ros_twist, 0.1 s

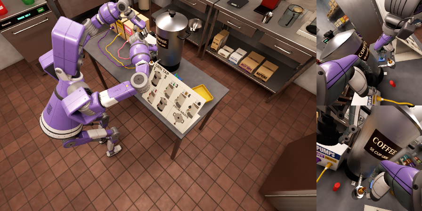R 617 -36 1046, 0 -1 -100, 99 -12 0, 15, tips 15 26 124, 15 68 125, 6 44 74, -10 41 66. L 633 115 1122, 0 -1 -100, -62 79 -1, 36, tips 15 -20 125, 24 -71 125, 6 -71 125, -10 -43 56. Base. Camera 126 -767 1872, 30 40 -87, 80 -60 0

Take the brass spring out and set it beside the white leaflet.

right_twist: {linear: {x: 0.002, y: 0.003, z: -0.102}, angular: {x: 0.00, y: 0.00, z: 0.00}}
right_gripper: {position: 0.015}
right_thumb: {thumb_x: 0.000, thumb_y: 0.000, thumb_z: 0.000}
right_index: {index_x: 0.000, index_y: 0.000, index_z: 0.000}
right_middle: {middle_x: 0.000, middle_y: 0.000, middle_z: 0.000}
right_ring: {ring_x: 0.000, ring_y: 0.000, ring_z: 0.000}
left_twist: {linear: {x: 0.000, y: 0.000, z: 0.000}, angular: {x: 0.00, y: 0.00, z: 0.00}}
left_gripper: {position: 0.021}
left_thumb: {thumb_x: 0.000, thumb_y: 0.000, thumb_z: 0.000}
left_index: {index_x: 0.000, index_y: 0.000, index_z: 0.000}
left_middle: {middle_x: 0.000, middle_y: 0.000, middle_z: 0.000}
left_ring: {ring_x: 0.000, ring_y: 0.000, ring_z: 0.000}
cmd_vel: {linear: {x: 0.000, y: 0.000}, angular: {z: 0.00}}
